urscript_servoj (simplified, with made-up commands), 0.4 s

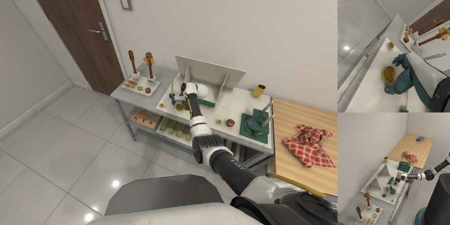R joints 37 -3 61 23 -68 -61, 624 -143 45, 16 -11 -98, 57 82 0, 76, tips 15 2 124, 24 93 125, 6 92 125, -10 40 66, -22 39 60. Torso joints 410. Base. Camera 71 -10 705, 60 -6 -80, -10 -99 0
servoj([0.6521, -0.0488, 1.0606, 0.3945, -1.1884, -1.0648])
rq_move(54)
set_thumb([0.015, 0.002, 0.124])
set_index([0.024, 0.093, 0.125])
set_middle([0.006, 0.092, 0.125])
set_ring([-0.010, 0.040, 0.066])
set_little([-0.022, 0.039, 0.060])
set_torso([0.410])
set_base([0.000, 0.000, 0.0000])

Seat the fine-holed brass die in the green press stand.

servoj([0.6556, -0.0474, 1.0150, 0.4024, -1.1474, -1.0846])
set_ring([-0.010, 0.040, 0.065])
set_little([-0.021, 0.039, 0.060])
